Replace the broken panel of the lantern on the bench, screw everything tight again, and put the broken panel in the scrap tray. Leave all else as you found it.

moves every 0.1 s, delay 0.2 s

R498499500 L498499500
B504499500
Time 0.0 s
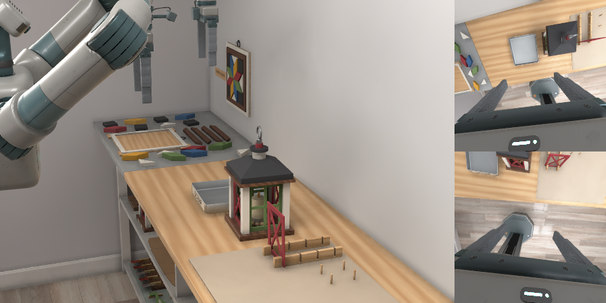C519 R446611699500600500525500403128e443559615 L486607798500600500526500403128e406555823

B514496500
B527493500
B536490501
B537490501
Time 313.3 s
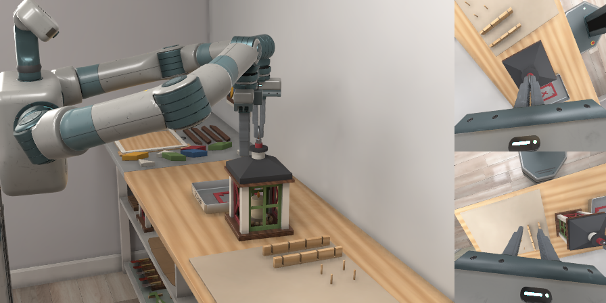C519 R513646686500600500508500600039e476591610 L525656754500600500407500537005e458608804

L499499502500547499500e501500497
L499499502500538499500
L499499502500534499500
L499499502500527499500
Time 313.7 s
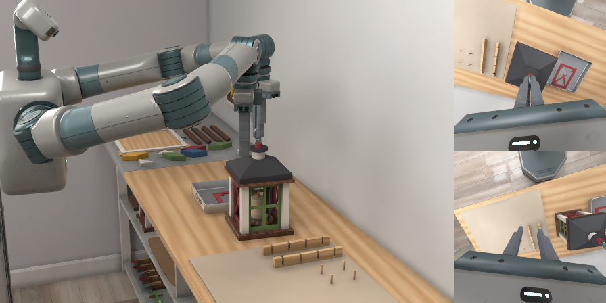C519 R513646686500600500509500600039e476592610 L525656755500600500440500580005e458608804

L498499501500494500500
hold
hold
hold
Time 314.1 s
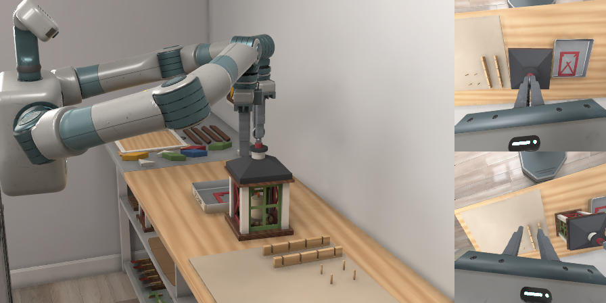C519 R513646686500600500509500600039e476592610 L525656755500600500455500589005e458608804

hold
L499499501500498500535
hold
hold
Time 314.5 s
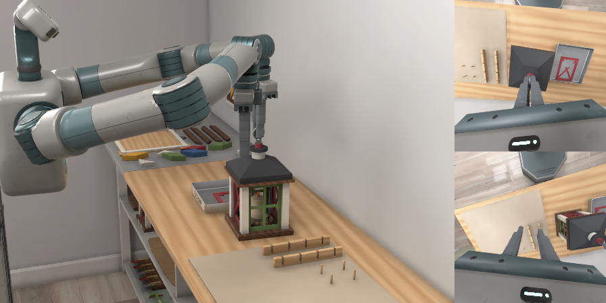C519 R513646686500600500509500600039e476592610 L525656755500600500448500585005e458608804

hold
L498496500
L498485500
L497474501e499482492
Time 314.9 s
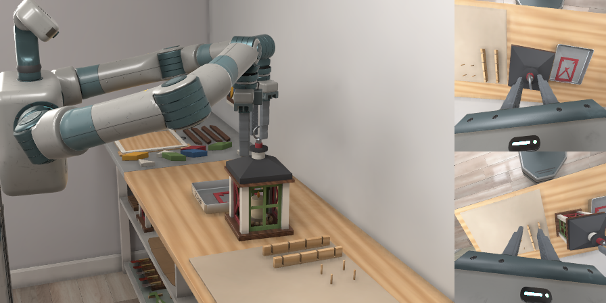C519 R513646686500600500509500600039e476592610 L525656755500600500447500585040e458608804

L495466503e496473494
L490465508e492472503
L478468518e486470521
L466474529e479473539
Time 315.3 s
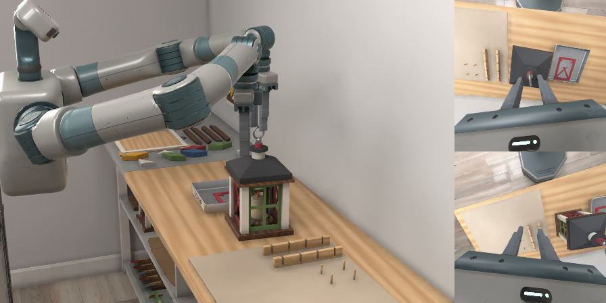C519 R513646686500600500509500600039e476592610 L524647755500600500447500585040e456601803

L454479538e472476553
L447482544e464477560
L443485546e462484561
L442488546e460492560
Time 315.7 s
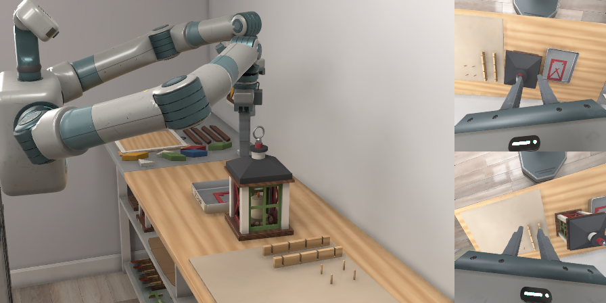C519 R513646686500600500509500600039e476592610 L512639766500600500447500585040e448592819

L443493545e461499556
L448498542e463504550
L459504533e471506538
L471508523
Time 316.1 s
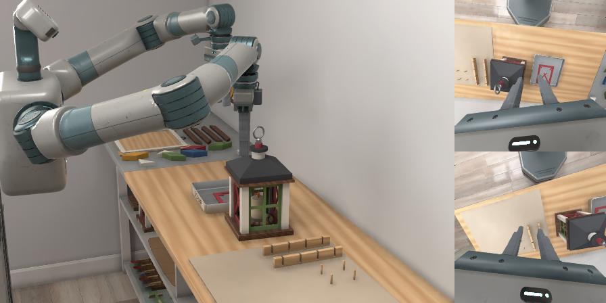C519 R513646686500600500509500600039e476592610 L493636781501600500447501585040e434589839

hold
L493504504
L497500501500500500500
L498499500
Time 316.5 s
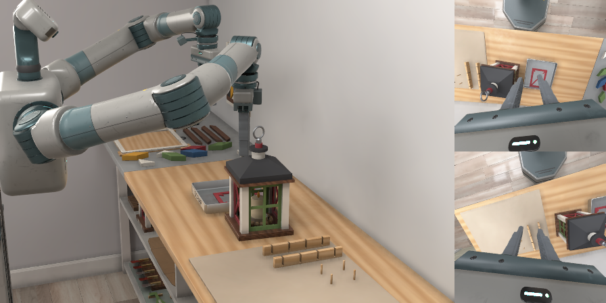C519 R513646686500600500509500600039e476592610 L486639787500600500447500585040e428591846

hold
hold
hold
hold
L500500499
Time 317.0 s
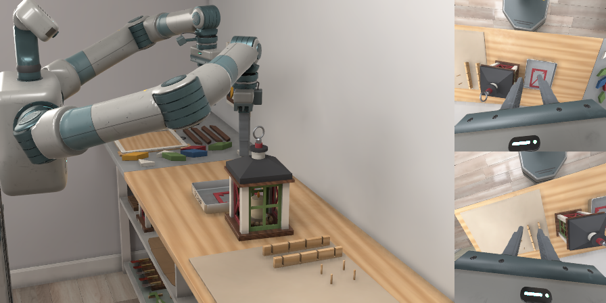C519 R513646686500600500509500600039e476592610 L486639787500600500447500585040e428591846

hold
hold
hold
hold
hold
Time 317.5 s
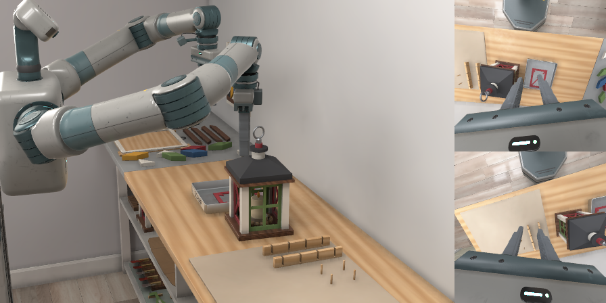C519 R513646686500600500509500600039e476592610 L487639786500600500447500585040e428591846

hold
hold
hold
hold
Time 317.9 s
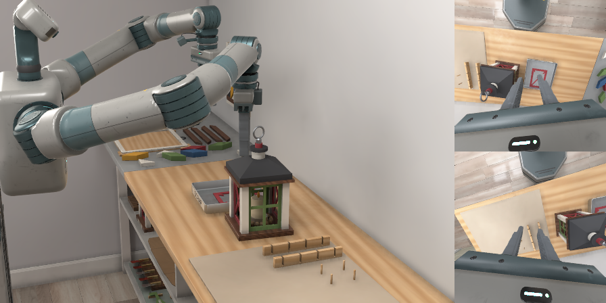C519 R513646686500600500509500600039e476592610 L487639786500600500447500585040e428591846

hold
hold
hold
hold
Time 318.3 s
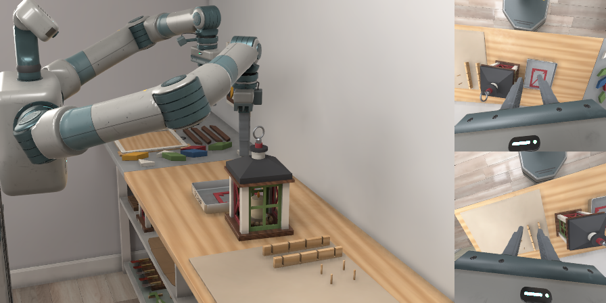C519 R513646686500600500509500600039e476592610 L487639786500600500447500585040e428591846

done
